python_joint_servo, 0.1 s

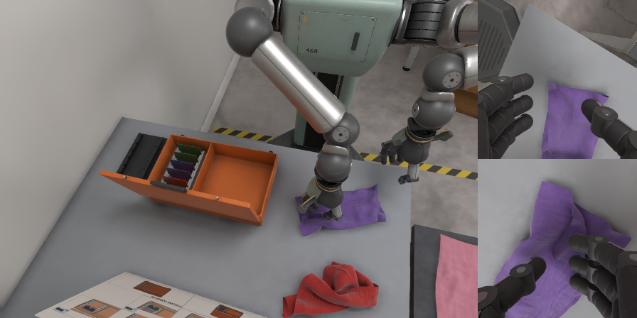R joints 118 -7 -127 81 -53 33 -58, 547 63 49, 1 1 -100, -53 -85 -1, 22, tips 0 -20 145, 23 19 146, 0 19 147, -23 19 146. L joints 132 49 -120 130 -76 23 12, 412 236 121, -1 0 -100, 91 42 -1, 48, tips 0 33 145, 23 -32 147, 0 -32 147, -23 -32 146. Torso joints 591. Base. Camera 959 26 896, -51 -23 -83, -29 95 -9
right.servo_j([2.063, -0.127, -2.215, 1.413, -0.921, 0.576, -1.006])
right.gripper.move(0.022)
right.move_thumb(0.000, -0.020, 0.145)
right.move_index(0.023, 0.019, 0.146)
right.move_middle(0.000, 0.019, 0.147)
right.move_ring(-0.023, 0.019, 0.146)
left.servo_j([2.304, 0.850, -2.092, 2.270, -1.320, 0.393, 0.210])
left.gripper.move(0.048)
left.move_thumb(0.000, 0.033, 0.145)
left.move_index(0.023, -0.032, 0.147)
left.move_middle(0.000, -0.032, 0.147)
left.move_ring(-0.023, -0.032, 0.146)
torso.move(0.591)
base.move(0.000, 0.000, 0.000)

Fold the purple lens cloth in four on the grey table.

right.servo_j([2.046, -0.130, -2.222, 1.408, -0.915, 0.563, -1.006])
right.move_thumb(0.000, -0.021, 0.145)
right.move_index(0.023, 0.018, 0.146)
right.move_middle(0.000, 0.020, 0.146)
right.move_ring(-0.023, 0.018, 0.146)
left.move_thumb(0.000, 0.034, 0.145)
